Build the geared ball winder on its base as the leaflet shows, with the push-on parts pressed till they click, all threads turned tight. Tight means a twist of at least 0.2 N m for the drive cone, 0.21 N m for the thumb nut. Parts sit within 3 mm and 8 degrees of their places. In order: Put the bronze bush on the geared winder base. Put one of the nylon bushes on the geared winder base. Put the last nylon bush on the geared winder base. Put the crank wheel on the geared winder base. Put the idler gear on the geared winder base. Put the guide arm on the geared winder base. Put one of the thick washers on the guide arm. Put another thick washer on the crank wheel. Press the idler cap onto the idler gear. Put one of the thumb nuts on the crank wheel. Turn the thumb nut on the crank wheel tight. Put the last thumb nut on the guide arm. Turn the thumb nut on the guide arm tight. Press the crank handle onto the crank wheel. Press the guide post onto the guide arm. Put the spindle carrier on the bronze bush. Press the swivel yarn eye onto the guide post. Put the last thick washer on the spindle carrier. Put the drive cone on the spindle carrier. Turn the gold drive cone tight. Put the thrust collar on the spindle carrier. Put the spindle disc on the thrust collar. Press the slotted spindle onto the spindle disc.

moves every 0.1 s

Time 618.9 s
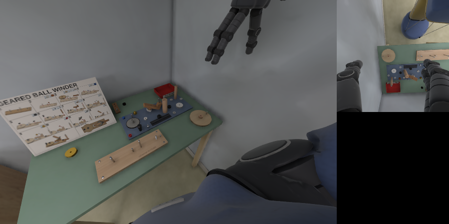C545 R556532356500600500411500455152t500408677i515590678m485590678e629440268

R499499498
B499503497
B497512489
B493523478
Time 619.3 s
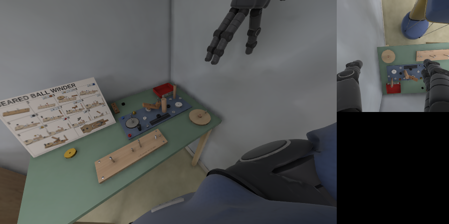C545 R556532355500600500411500455152t500408677i515590678m485590678e629439269

B490535468
B488545459
B487553451
B485559445
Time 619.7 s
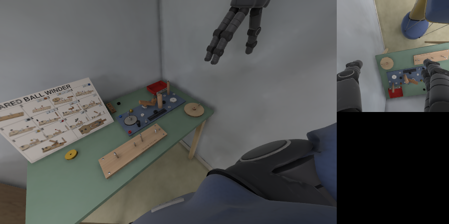C545 R555532355500600500411500455152t500408677i515590678m485590678e630439273

B484563442
B484565440
B484564441
B485559445
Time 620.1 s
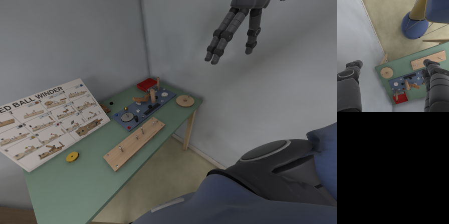C545 R556532356500600500411500455152t500408677i515590678m485590678e631440274

B486554450
B488546458
B490536467
B493524477
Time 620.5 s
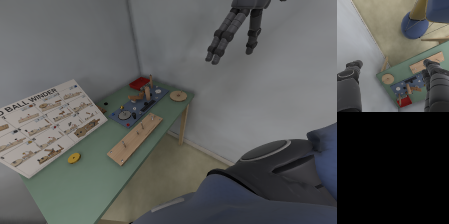C544 R557532356500600500411500455152t500408677i515590678m485590678e631440272

B497512488
hold
hold
hold
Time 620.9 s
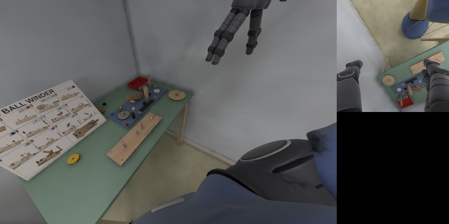C545 R556532356500600500411500455152t500408677i515590678m485590678e630440268

R497497497
hold
hold
hold
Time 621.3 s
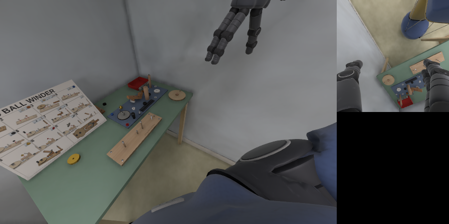C545 R556532356500600500411500455152t500408677i515590678m485590678e629440269

hold
hold
hold
hold
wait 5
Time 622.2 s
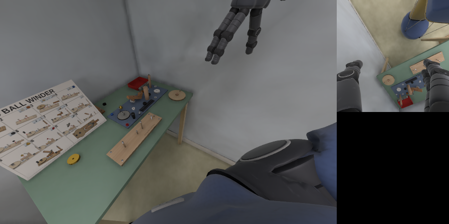C545 R556532356500600500411500455152t500408677i515590678m485590678e629440269

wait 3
R501498498
R502498499500500501500
R503498499501500502500
R504498499501499502500
